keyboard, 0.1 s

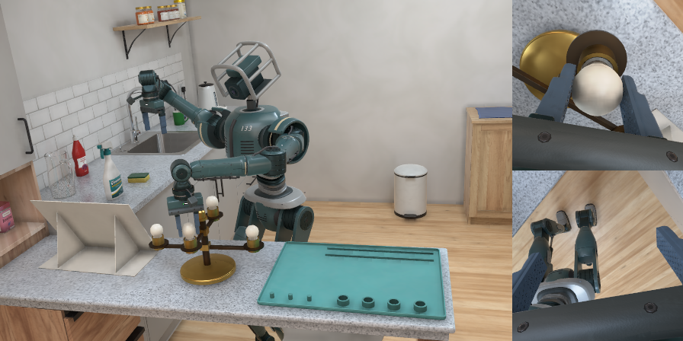R -454 483 2087, 0 100 0, -69 0 72, 110. L -278 702 1543, -1 100 1, -98 0 -21, 43. Base. Camera 920, -3 32 95, 100 9 0

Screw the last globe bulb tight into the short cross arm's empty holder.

L> f1 e12 x4
